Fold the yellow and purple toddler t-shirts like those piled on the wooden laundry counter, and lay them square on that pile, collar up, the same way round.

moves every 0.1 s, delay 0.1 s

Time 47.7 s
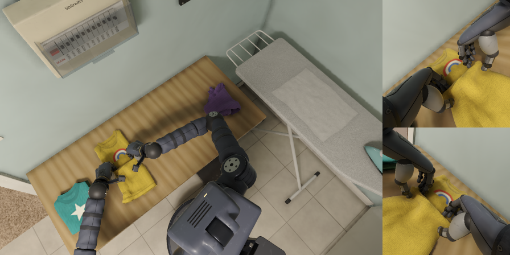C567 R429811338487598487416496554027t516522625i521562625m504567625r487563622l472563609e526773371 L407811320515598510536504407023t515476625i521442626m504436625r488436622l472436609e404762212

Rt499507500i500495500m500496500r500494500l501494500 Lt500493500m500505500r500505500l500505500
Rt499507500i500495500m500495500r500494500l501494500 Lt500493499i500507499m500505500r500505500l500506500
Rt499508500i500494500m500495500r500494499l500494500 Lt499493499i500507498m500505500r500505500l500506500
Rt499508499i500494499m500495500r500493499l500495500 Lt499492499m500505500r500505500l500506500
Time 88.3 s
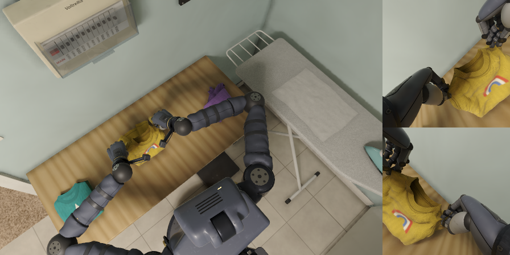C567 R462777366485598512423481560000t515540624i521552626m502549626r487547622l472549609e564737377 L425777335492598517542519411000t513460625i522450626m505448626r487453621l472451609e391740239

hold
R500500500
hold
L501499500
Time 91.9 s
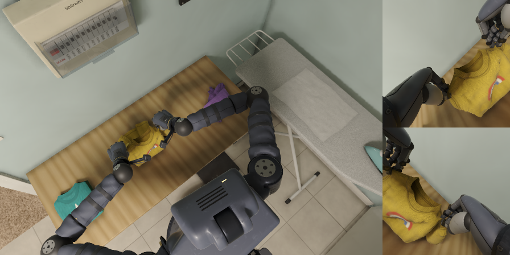C567 R462777366486598511422482560000t515540624i521552626m502549626r487547622l472549609e564724375 L425777335492598517542519411000t513460625i522450626m505448626r487453621l472451609e393727238

hold
hold
hold
hold
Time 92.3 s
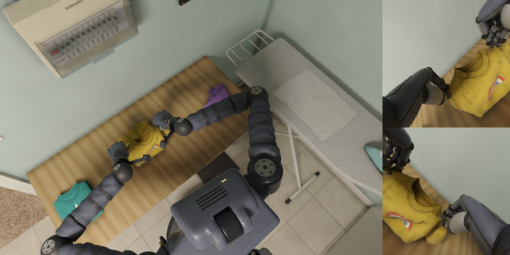C567 R462777366485598511422482560000t515540624i521552626m502549626r487547622l472549609e564724375 L425777335492598517542519411000t513460625i522450626m505448626r487453621l472451609e393727238

R508498490501499501500 L507499490501501501500
R516497481501498502500 L515498481502503501500
R520500477501497502500 L519500477503504501500
R519503476501496502500 L519503477502504501500
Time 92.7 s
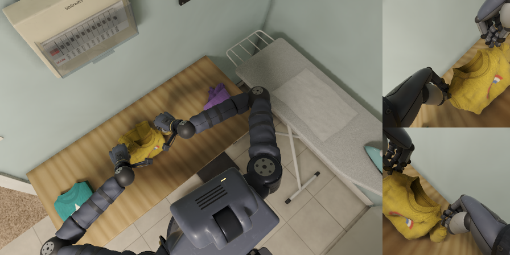C567 R465776362484598512422480559000t515540624i521552626m502549626r487547622l472549609e567725375 L428777331492598518540520411000t513460625i522450626m505448626r487453621l472451609e393728235

R518506478501495501500e514503497 L517507477501504501500e500504487
R517508479501495501500e513503497 L516509479501504500500e500504487
R517510479501496501500e513506496 L516510480501504500500e501506487
R517511478500495501500e513508495 L517511479501505500500e502507487
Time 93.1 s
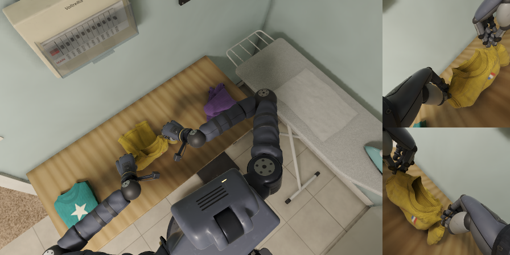C567 R473779353481597513419477553000t515541624i521552626m502549626r487547622l472549609e573726373 L436779322492597522535523409000t513460625i522450625m505448626r487453621l472451609e393730229

R517512479500495501500e513507495 L516512479501505500500
R516515480500495500500 L515514481500505500500
R515517482500495500500 L514516482500505500500
R514519483500495500500 L513519483500505500500
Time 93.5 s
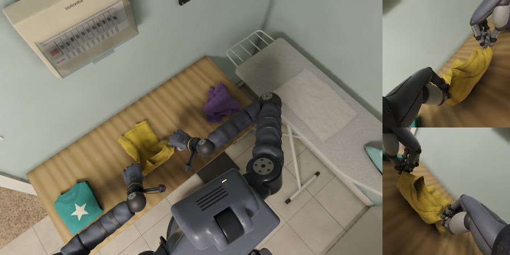C567 R480784343479597512415476547000t515541624i521553626m502549626r487547622l472549609e578730371 L443784313493597523528524407000t513460625i522450625m505448626r487453621l472451609e394733224

R514520484500495500500 L513520484500505500500
R513520484500495500500 L513520484500505500500
R513521484500495500500 L512521485500505500500
R512522485500495500500 L511521486500505500500
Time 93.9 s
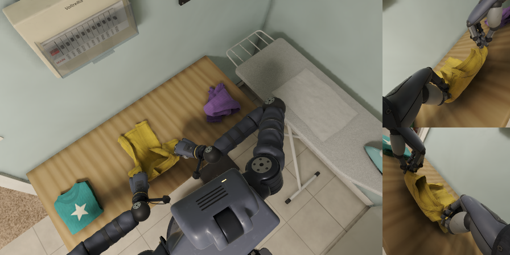C567 R486793336478597510412476541000t515541624i521553626m502549626r487547622l472549609e583734368 L449793306495597524521524405000t513460625i522450625m505448626r487453621l472451609e396738218

R512523486499496500500e506507494 L511522486500504500500e504507493
R512523486500496500500 L511522486500504500500
R511523486500496500500 L510524487500504500500
R510522488500496500500 L508523489500503499500
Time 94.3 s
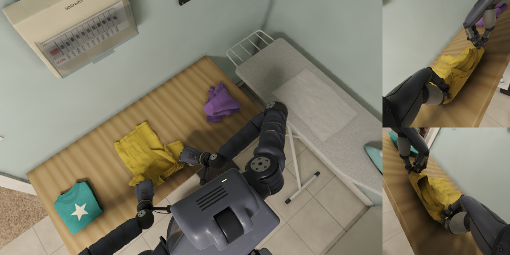C567 R491802330477597509410476535000t515541624i521553626m502549626r487547622l472549609e586738365 L453802300496597524515525404000t513460625i522450625m505448626r487453621l472451609e398741215

R506513492 L505514493500502500500
hold
R500500500
hold
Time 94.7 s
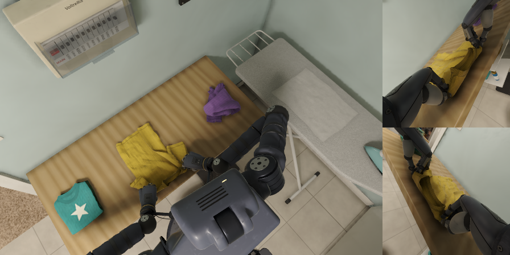C567 R494808326477597508408475532000t515541624i521553626m502549626r487547622l472549609e588741363 L456808296497597524511525404000t513460625i522450625m505448626r487453621l472451609e399744212

hold
hold
R500500501
hold
hold
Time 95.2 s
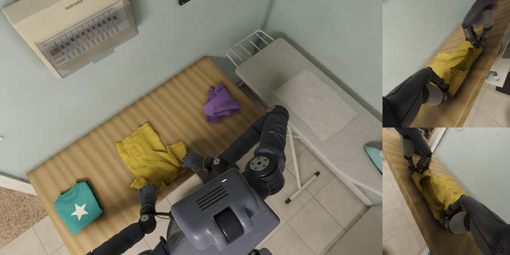C567 R494808326477597508408476532000t515541624i521553626m502549626r487547622l472549609e588741363 L456808297497597524512524404000t513460625i522450625m505448626r487453621l472451609e399744212

hold
R502500498505500504500 L501500498505500504500
R504501497511500508500 L503501496510500508500
R505501495513500510500 L504501494513500510500
R504501494513500510500e503513490 L504501494513500510500e509513492
